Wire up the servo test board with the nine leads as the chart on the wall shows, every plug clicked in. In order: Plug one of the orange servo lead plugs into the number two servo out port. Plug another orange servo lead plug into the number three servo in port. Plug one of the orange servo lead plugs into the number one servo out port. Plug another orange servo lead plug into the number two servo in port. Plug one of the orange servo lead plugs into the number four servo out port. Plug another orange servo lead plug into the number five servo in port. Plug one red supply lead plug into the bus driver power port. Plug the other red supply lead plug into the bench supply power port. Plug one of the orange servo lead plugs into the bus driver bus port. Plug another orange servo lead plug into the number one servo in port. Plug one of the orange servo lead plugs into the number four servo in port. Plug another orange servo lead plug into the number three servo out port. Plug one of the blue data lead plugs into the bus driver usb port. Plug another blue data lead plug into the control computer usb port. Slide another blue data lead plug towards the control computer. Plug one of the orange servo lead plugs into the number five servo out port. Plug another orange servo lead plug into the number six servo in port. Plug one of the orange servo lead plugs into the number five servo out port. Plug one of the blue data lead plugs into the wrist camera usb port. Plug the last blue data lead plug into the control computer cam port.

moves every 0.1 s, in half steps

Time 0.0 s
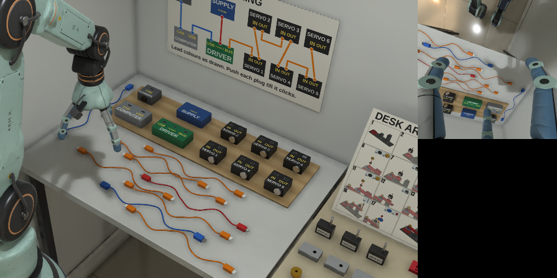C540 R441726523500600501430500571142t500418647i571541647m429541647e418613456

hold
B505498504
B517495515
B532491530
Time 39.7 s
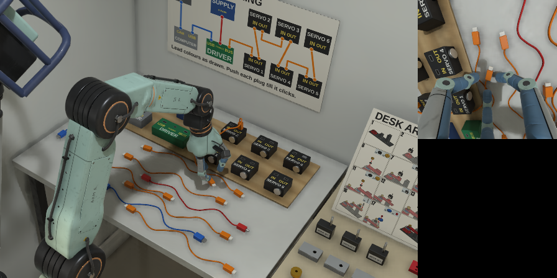C540 R514775544520598504404520480034t500475646i522513647m479512647e452677480

R503502499494468522500
R503502499494468522500
R503502502492470521500
R505508503492476516500
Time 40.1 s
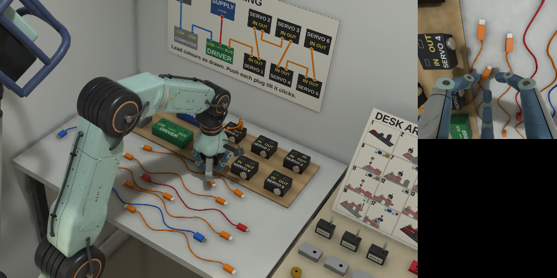C540 R514775544504600502409504458034t500475646i522513647m479512647e457680484

R505514503495484511500
R503510499
R501506498499498502500
hold
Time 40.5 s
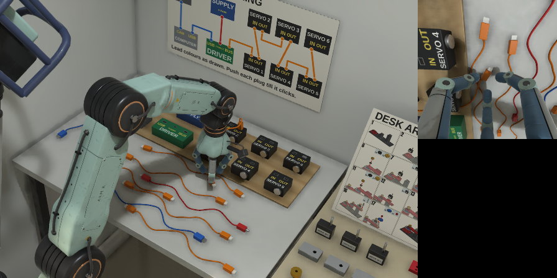C540 R515777544500600500412500453034t500475646i522513647m479512647e459681487

R500500500
R500502500
R497518501
R495536501
R496538500
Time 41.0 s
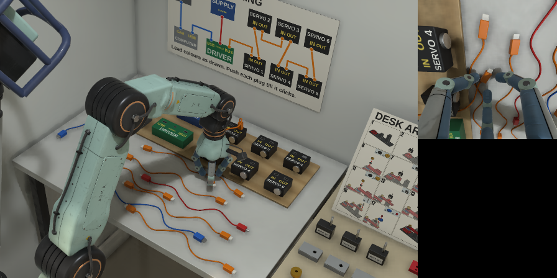C540 R514781544500600500412500453034t500475646i522513647m479512647e460682488

R498526499
R500516500
R500510500
hold
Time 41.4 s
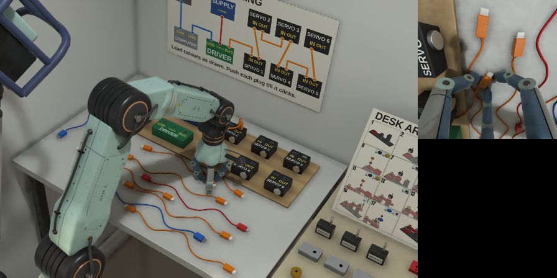C540 R514785544500600500412500453034t500475646i522513647m479512647e461683489

hold
Rt500504500i496498500m504498500
hold
Rt500505500
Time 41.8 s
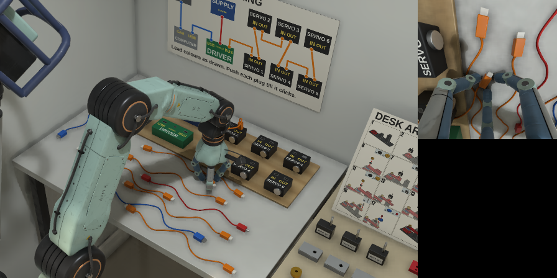C540 R514785544500600500412500453028t500478646i519511646m481511646e461683489

Rt500504500i496498500m504498500
Rt500504500i496498500m504498500
Rt500504500i496498500m504498500
Rt500504500i496498500m504498500
Rt500499500i499499500m499500500
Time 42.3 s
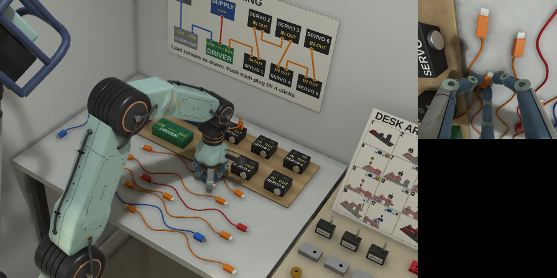C540 R514785544500600500412501453020t500482647i516510647m485509647e461683489

Rt500503499i497498498m504497498
Rt500506497i493495496m508495496
Rt500509496i490494494m511494494
Ri493495496
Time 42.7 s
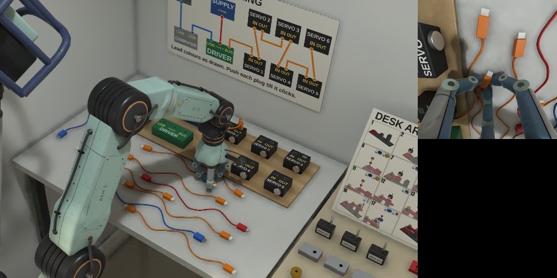C540 R514785544501600501412501453015t500483646i511508644m488509645e461683489

Ri496496498m507492496
Ri499497500m505491497
Ri500497500m504491497
hold
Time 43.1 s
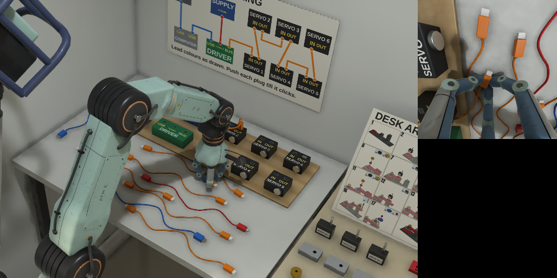C540 R514785544501600501412501453013t500483646i510507644m489509645e461683489

R499496495
R498486485499498502500i500496499m504490496
R498484473t500508497i503498501m502492497
R499496464500498500500t500507497i504498501m501492498
